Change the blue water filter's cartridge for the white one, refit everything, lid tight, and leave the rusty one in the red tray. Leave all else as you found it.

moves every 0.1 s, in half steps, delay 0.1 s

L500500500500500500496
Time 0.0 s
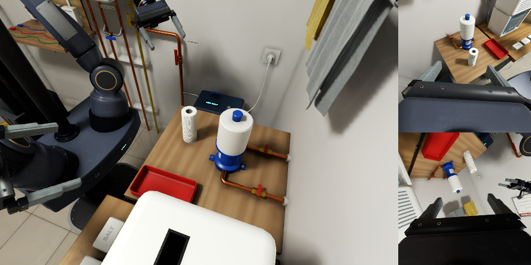C548 R444576305566543562447469579110e346528314 L479577420551559438419508442110e377534426

L507502493506508499500
L518506484517522494489
L531510474530538488500
L540512466540552482482
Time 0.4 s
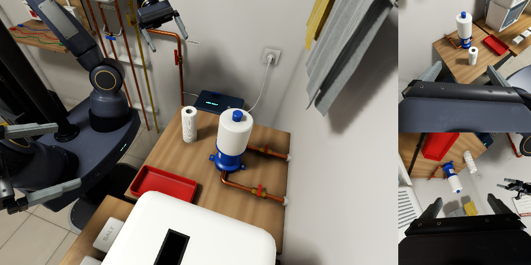C548 R444576305566543562447469579110e346528314 L481578417546563438414516452106e380533428

L549514458546562479500
L555516452547566478493
L556514446546566476500
L558512442542568473493
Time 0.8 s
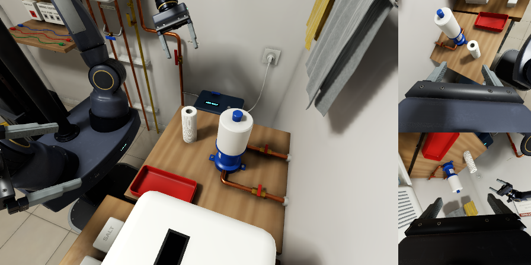C548 R444576305566543562447469579110e346528314 L492581408529577444408538504085e394529437

L560510437541568472500
L557508436540566470494
L555506433538568469500
L556504427538570469493
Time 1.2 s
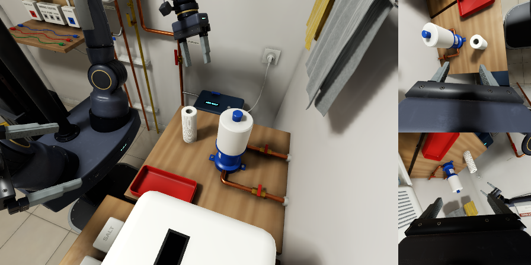C548 R444576305566543562447469579110e346528314 L504584394522588457434545560072e415527442

L553504422536570468500
L550502417535568469494
L547500416532566468500
L545498413533570465494
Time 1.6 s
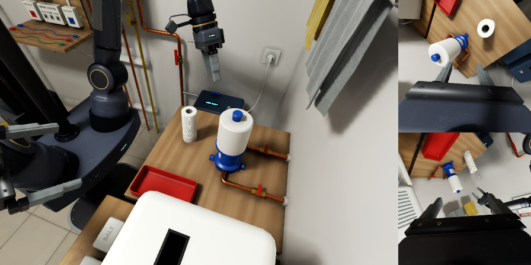C548 R444576305566543562447469579110e346528314 L516585377523593470484534593059e436528440

L539496412533568465500
L535496412529564468500
L529496425522554472500
L520496445518540479500
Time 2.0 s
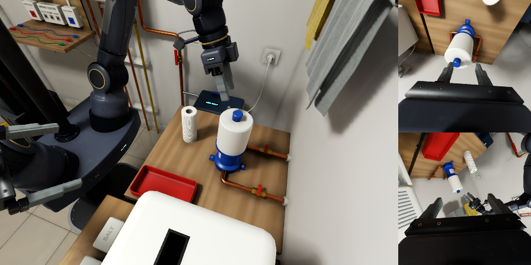C548 R444576304566543562447468579110e346528314 L524584358533592478537509592053e453531432

L511496472510522486500
L504498491504508495497
hold
hold
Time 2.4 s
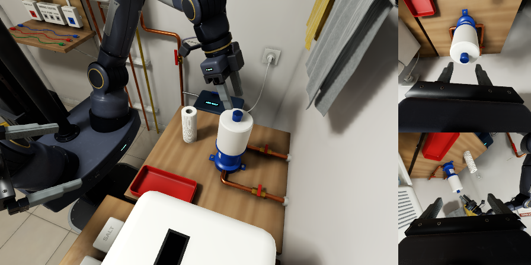C548 R444576304566543562447468579110e346528315 L527584352537591479551500586052e458532427

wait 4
L497498502
L495496503
hold
hold
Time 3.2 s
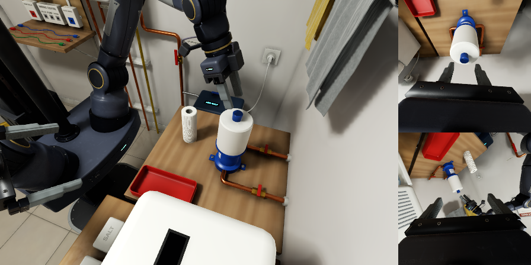C548 R444576304566543562447468579110e346528314 L527584352536591479550500587050e458532427

hold
L503516498499502498497
L510534494499502498493
L514544492500500500500
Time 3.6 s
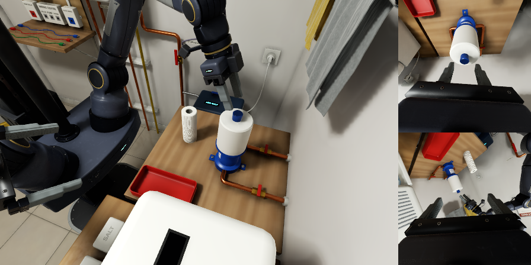C548 R444576304566543562447468579110e346528314 L527586352537590478551500586050e458532427

L513544490500500500489
L511536491
L508524495
L504512500
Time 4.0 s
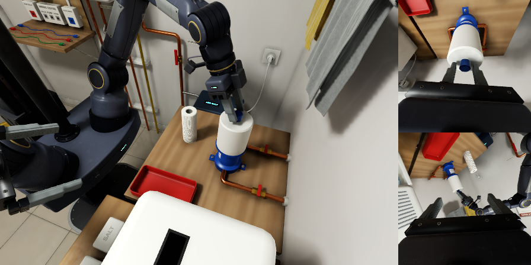C548 R444576304566543562447468579110e346528314 L530595350537590478551500586039e462534425

hold
hold
L498498501500500500475
hold
hold
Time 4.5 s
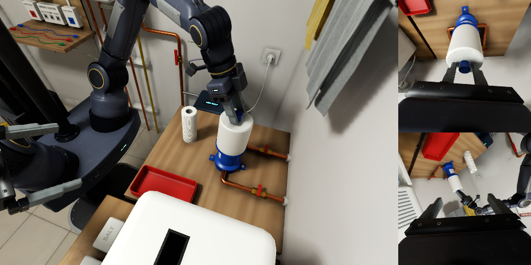C548 R444576304566543562447468579110e346528315 L531596350537590478551500586039e462534425

hold
hold
hold
L497476499
L497450499
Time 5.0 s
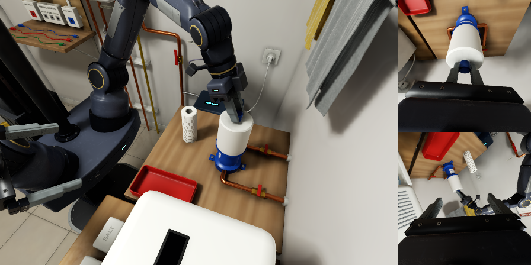C548 R444576304566543562447468579110e346528314 L531596350537590478551500586026e462534425

L498422501
L498404504
L496398509
L497400521500498500500
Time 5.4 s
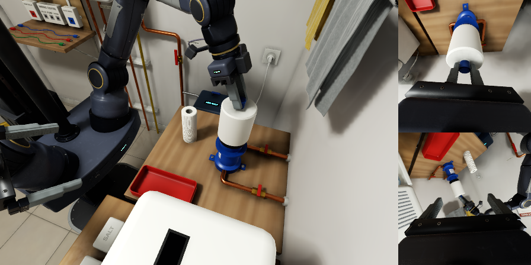C548 R444576304566543562447468579110e346528315 L531581350537591478551500586026e461533424

L499432555500488500500
L499468588500478500500
L497494605500474500500
L495510609500474500500
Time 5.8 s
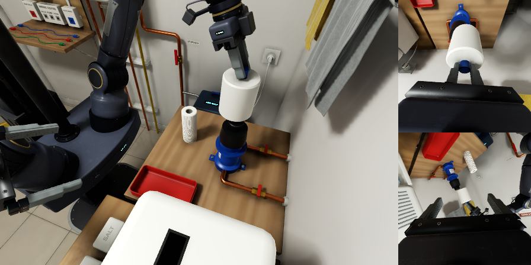C548 R444576304566543562447468579110e346528314 L531567360538591481544500590026e456531427

L495528602500474500500
L497542594502474499500
L498562579502480499500
L497580563500488500500
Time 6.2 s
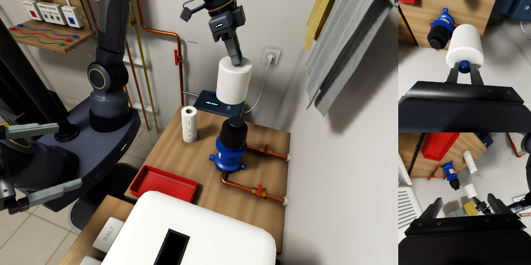C548 R444576305566543562447468579110e346528314 L530572382541590489525500597026e445529436

L496590538
L497600521
L498602508
L498602501
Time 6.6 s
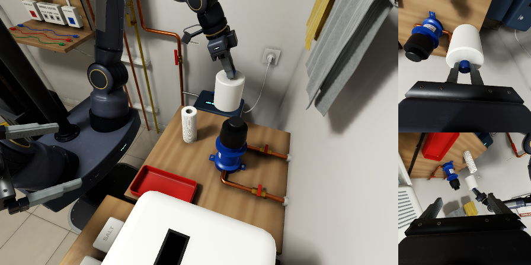C548 R444576305566543562447468579110e346528314 L530592392542590491520500598026e440528439

L498600501
L498598501
L497578499e534512498
L497554499
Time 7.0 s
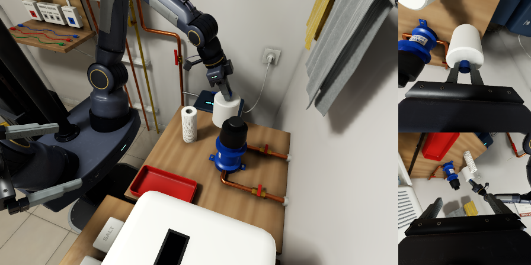C548 R444576305566543562447468579110e346528314 L530614392542590491520500598026e446530437

L497534502
L497520499
L497508499
hold
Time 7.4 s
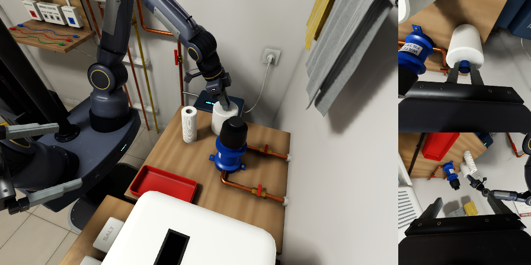C548 R444576305566543562447468579110e346528314 L530623392542590491520500598026e451531437

hold
L498498501
hold
hold
L500498500
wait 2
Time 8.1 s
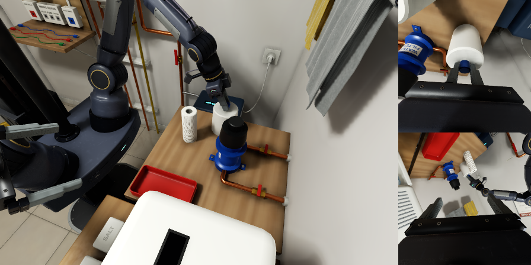C548 R444576305566543562447468579110e346528314 L530623392542590491520500598026e451531437

hold
L498500501500500500517
hold
hold
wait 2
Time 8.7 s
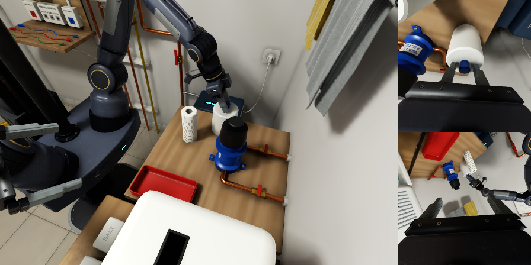C548 R444576305566543562447468579110e346528314 L530623392542590491520500598043e451531437

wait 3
L491476501500500500505
L486454500503506501508
L486444490514532500500
L493448481529562501508
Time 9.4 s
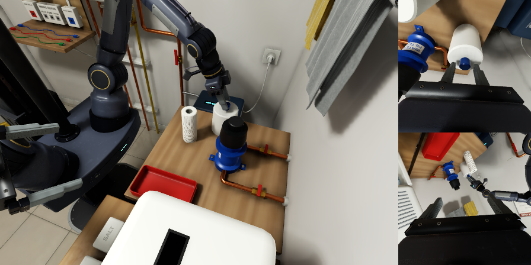C548 R444576305566543562447468579110e346528314 L529619392541591491522499598046e448530438

L496450472537584503500
L499456468539594506500
L499458465539598506500
L499458465536600506503
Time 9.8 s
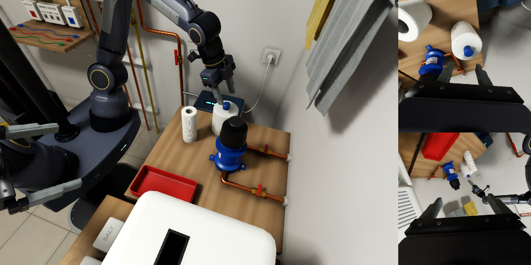C548 R444576305566543562447468579110e346528314 L528608386535594493571479568054e449531437

L499460465534600505500
L501464464532600506500
L500468462529602505500
L499472461526602507504e548522486
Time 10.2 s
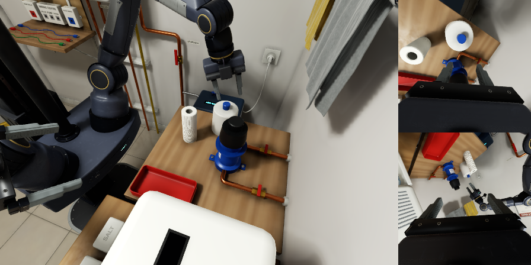C548 R444576305566543562447468579110e346528314 L528600378526597495596474495057e457533434

L501474460524602508500
L502480458521602508500
L500484455519604507500
L499486453517604508500
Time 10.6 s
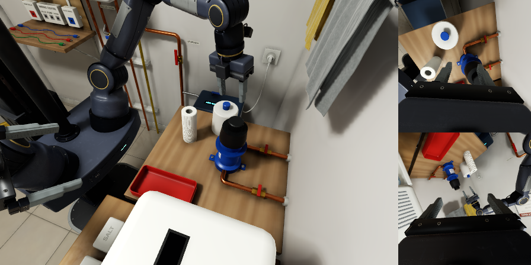C548 R444576304566543562447468579110e346528314 L529594369516599497566487426061e467538430

L499492453515604509500
L500496451513604509503
L501500450508604509500
L501504452506598510500
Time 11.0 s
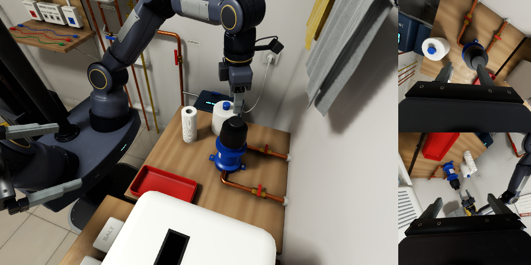C548 R444576304566543562447468579110e346528315 L529593359507600499495499400061e477545421

L501504464505576508500
L500502477501552506500
L497500488499528503500
hold
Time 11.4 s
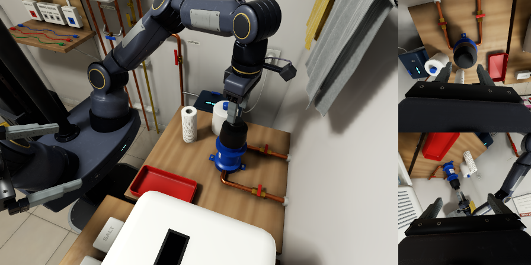C548 R444576304566543562447468579110e346528315 L530594350500600500441500419061e484551412

hold
hold
hold
hold
L501516502500500500497e509510504
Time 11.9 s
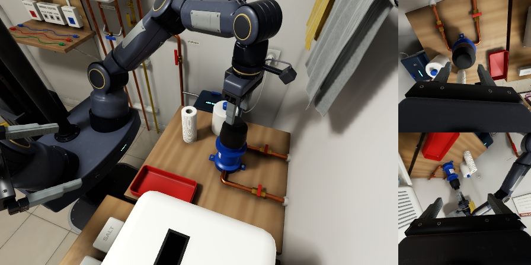C548 R444576304566543562447468579110e346528315 L529594350500600500438500422064e484551411

L504534502500500500493
L504542502
L501540502500500500490
L498532501
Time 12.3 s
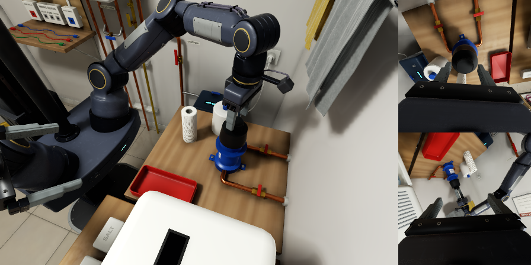C548 R444576304566543562447468579110e346528315 L530601350500600500438500422057e485553413

L498522501
L497512502
hold
L498498501
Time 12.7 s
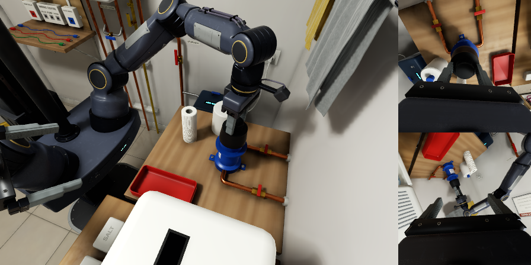C548 R444576304566543562447468579110e346528315 L530605350500600500438500422054e486554414

L498498501500500500476
hold
hold
hold
hold
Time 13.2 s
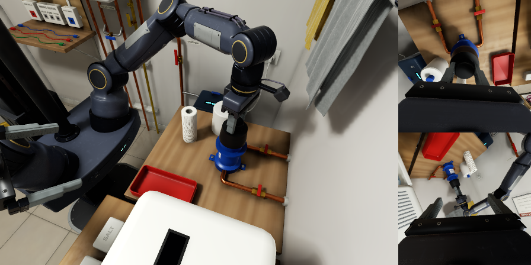C548 R444576304566543562447468579110e346528315 L530605350500600500438500422043e486554414

hold
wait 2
L501498502499472498500
L501498502499442498500
L500498500500414500500
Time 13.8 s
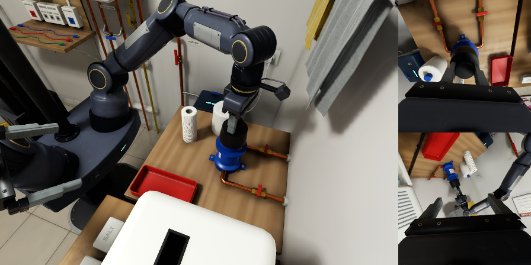C548 R444576304566543562447468579110e346528315 L530605350500600500449500414043e486554414

L498498501500398500500
L498498501500390500500
R498498501 L498498501500388500500e491490494
L500498500500390500500
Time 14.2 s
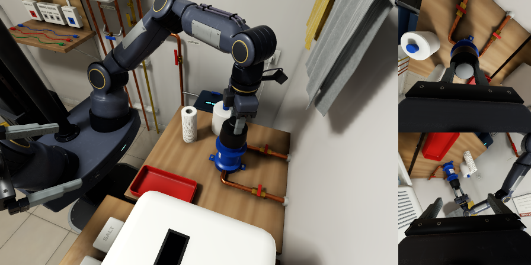C548 R444576304566543562447468579110e346528314 L530605350500600500521500402043e484551413

L500498500502392499500
L500498500502390499500
L500498500502390499500
L500498500502390499500
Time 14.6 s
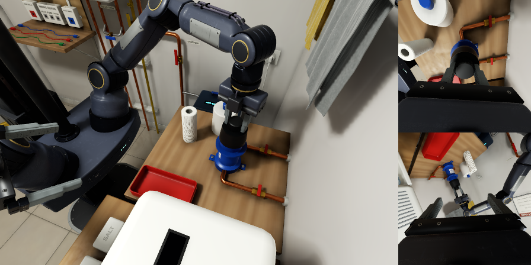C548 R444576305566543562447468579110e346528314 L530605350500600500585500447043e481549411

L500498500500390500500
L500498500500388500500e492494491
L500498500500390500500
L500498500500390500500
